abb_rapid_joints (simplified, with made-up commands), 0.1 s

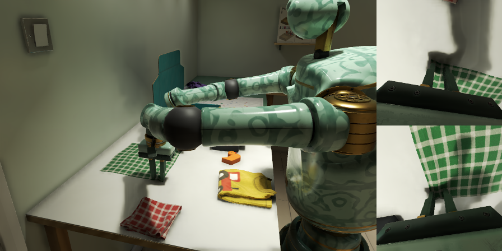R joints 86 26 -78 83 110 -112 0, 577 -138 793, 0 -1 -100, 100 2 0, 22. L joints 103 17 -104 77 -114 89 124, 576 76 793, 0 -1 -100, 100 0 0, 22. Torso joints 210. Base. Camera 284 767 1266, 24 -90 -37, -97 -26 0
T_ROB_R: MoveAbsJ [86.2,26.3,-78.3,82.5,109.9,-112.0,-0.1], v10, fine, tool0;
T_ROB_R: g_MoveTo 21.6;
T_ROB_L: MoveAbsJ [102.9,16.8,-104.4,77.2,-113.9,89.5,123.9], v10, fine, tool0;
T_ROB_L: g_MoveTo 21.6;
Set_torso [210.4];
Set_base [0.0,0.0,0.0];

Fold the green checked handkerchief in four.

T_ROB_R: MoveAbsJ [86.0,25.8,-78.2,81.5,109.4,-111.7,-0.8], v40, fine, tool0;
T_ROB_R: g_MoveTo 19.5;
T_ROB_L: MoveAbsJ [102.3,16.6,-104.6,76.1,-113.8,89.2,123.3], v50, fine, tool0;
T_ROB_L: g_MoveTo 19.8;
Set_base [-0.1,-0.1,0.0];
